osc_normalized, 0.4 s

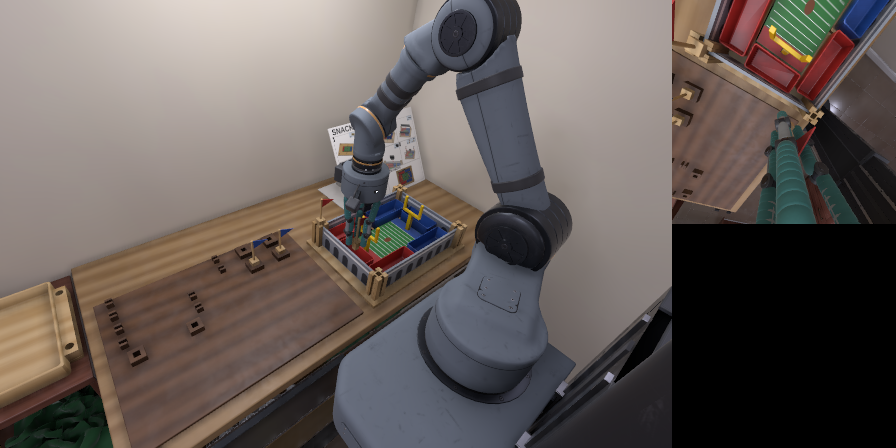R 429 -122 175, -1 0 -100, -25 -97 0, 25. Base. Camera -5 326 719, 59 -51 -63, -61 -79 6

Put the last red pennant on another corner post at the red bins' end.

[-0.374, -0.141, -0.173, 0.000, 0.000, 0.000, 0.73, 0.000, 0.000, 0.000]
